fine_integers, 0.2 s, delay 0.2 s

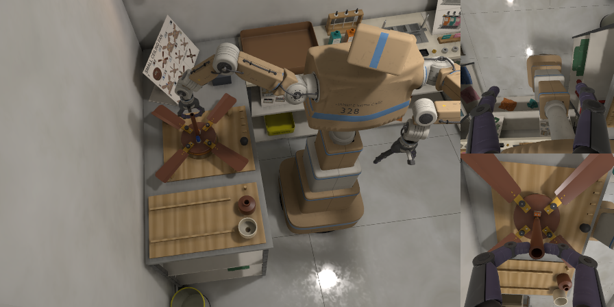R -103 -721 265, 0 1 -100, -4 100 1, 16, tips 0 -17 130, 0 15 130. L 282 91 363, 0 0 -100, 0 -100 0, 126, tips 0 75 146, 0 -74 147. Base. Camera 881 -551 1754, -46 -1 -89, 11 99 -7
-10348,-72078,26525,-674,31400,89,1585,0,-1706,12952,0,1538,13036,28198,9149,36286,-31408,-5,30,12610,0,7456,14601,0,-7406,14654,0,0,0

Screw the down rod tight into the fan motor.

-10293,-72153,26571,13913,28188,79,137,0,-59,11903,0,-1080,11271,28186,9148,36289,-31402,-2,28,12610,0,7457,14601,0,-7407,14654,6,-5,0
